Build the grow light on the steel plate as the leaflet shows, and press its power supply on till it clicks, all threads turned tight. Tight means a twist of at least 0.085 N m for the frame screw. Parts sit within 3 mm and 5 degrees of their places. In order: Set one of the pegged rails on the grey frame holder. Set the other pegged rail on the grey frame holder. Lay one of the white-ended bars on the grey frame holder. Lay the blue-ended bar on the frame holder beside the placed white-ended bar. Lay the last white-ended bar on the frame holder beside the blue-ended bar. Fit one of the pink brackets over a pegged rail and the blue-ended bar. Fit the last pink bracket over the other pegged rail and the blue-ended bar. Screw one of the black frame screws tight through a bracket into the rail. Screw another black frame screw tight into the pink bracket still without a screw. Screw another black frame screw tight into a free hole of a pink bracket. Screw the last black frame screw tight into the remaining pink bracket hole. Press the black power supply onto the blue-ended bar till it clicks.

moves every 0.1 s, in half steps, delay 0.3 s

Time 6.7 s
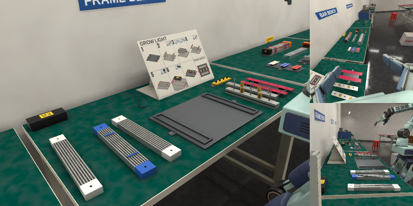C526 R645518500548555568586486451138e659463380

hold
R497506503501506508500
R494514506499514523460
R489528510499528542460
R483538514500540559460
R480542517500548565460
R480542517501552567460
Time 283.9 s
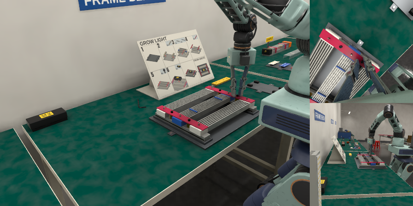C526 R583605494500600500597500526018e541487434

R500498500503390501500
R500498500503390501500e535466510
R500500500500388500500
R500500500500388500500
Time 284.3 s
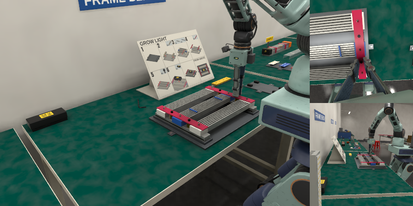C526 R583605494500600500536500593018e549479436

R500500500501390502500
R500500500501390502500e543470516
R500498500501390502500
R499498498501390502500
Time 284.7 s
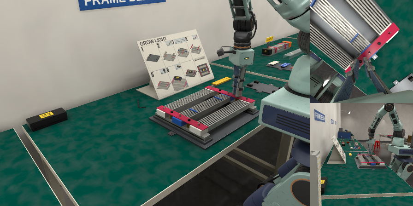C526 R583605494500600500454500589018e557471440

R502500499501390502500
R500500500500390500500e537482515
R500500500500388500500
R500500500501390502500
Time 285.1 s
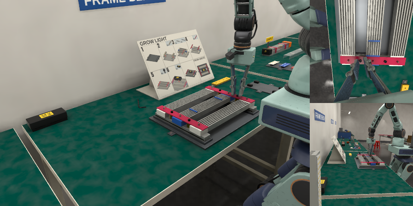C526 R583605494500600500407500536018e568465443

R500504500501392502500e535488518
R500508500501396502500
R500506500500436500500
R502502499500478500482
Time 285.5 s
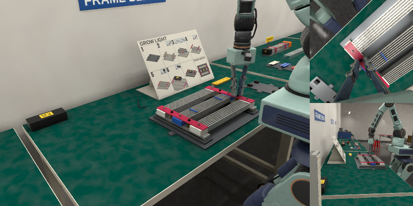C526 R583606494500600500416500445018e576462447

hold
hold
hold
hold
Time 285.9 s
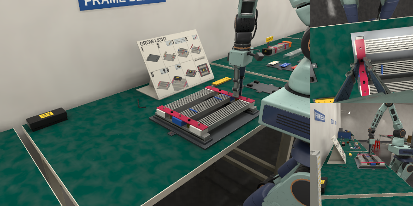C526 R583606494500600500436500423009e578461449

hold
R501502502500508500500
R501502502500542500500
R501502502499578498500e469512489
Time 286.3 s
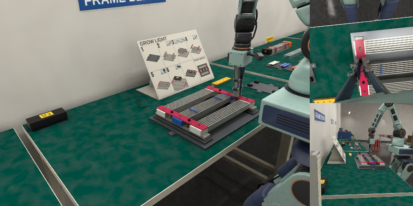C526 R583606494500600500436500424008e578461449

R501502502499594498500
R498502501499598498500
R498502501499600498500e458518486
R498502501499600498500
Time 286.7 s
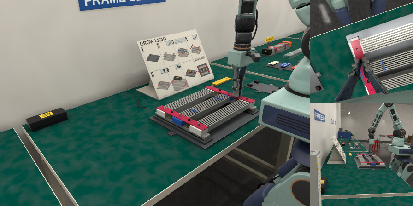C526 R583606494500600500412500453008e574463447

R496502501499600498500
R496504501499600498500e457524484
R496504501500600500500
R494504502500592500500e460526486
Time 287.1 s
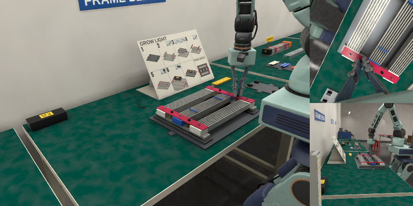C526 R583606494500600500403500524008e566466444

R494504502500558500500
R495504504502524499500
hold
hold
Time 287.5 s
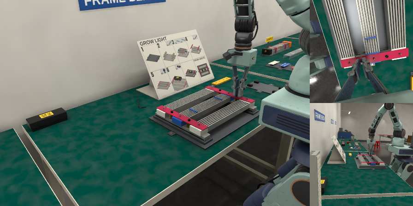C526 R583606494500600499441501581009e559471441

R495504504500546500500
R495504504500590500500
R495504504500606500500e456536487
R496506506502608499500
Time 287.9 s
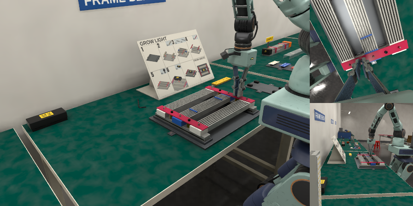C526 R583606494500600500447500585009e557472440

R496506506501610497500
R496506506499604498500
R497506505500564500500
R497506505502524499500
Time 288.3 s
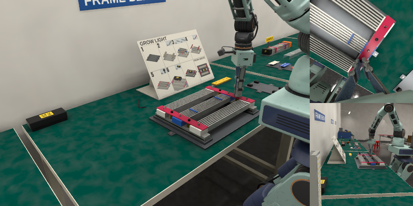C526 R583606494500600500522500598008e549479437

hold
hold
R499506504500530500500e485518501
R499506504500558500500
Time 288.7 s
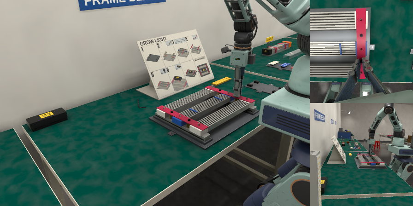C526 R583606494500600500558500582009e546481436

R499506504502568499500
R499506503501566497500
R501506502499542498500e482520497
R501506502500516500500
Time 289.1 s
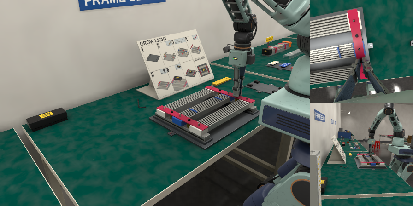C526 R583606494500600500581500558008e544485435

hold
hold
R500506500500502500510
hold
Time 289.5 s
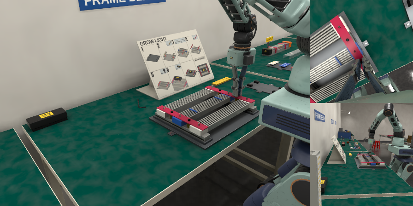C526 R583606494500600500591500542008e542487435

R500506500500500500500
hold
R500488500
R500458500
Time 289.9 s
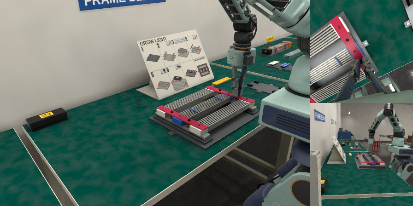C526 R583606494500600500591500542017e542487435

R500450500
R499474498
hold
hold
